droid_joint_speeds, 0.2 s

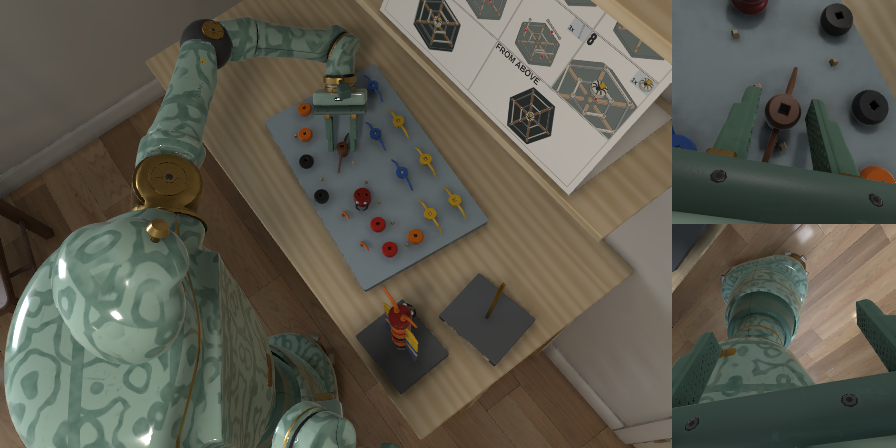R joints 117 46 -80 139 -101 116 -123, 282 -159 293, 0 0 -100, 0 -100 0, 110. L joints 72 83 -98 74 -69 96 -157, 333 476 48, -11 -71 -70, -99 17 -2, 38. Torso joints 339. Base. Camera 380 -198 1187, -6 40 -92, 99 -10 -11

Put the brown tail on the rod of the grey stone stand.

[0.00, 0.00, 0.00, 0.00, 0.00, 0.00, 0.00, 0.00, -0.01, -0.01, 0.00, -0.02, 0.01, 0.01, -0.02, 0.82, 0.000, 0.000, 0.000, 0.00]
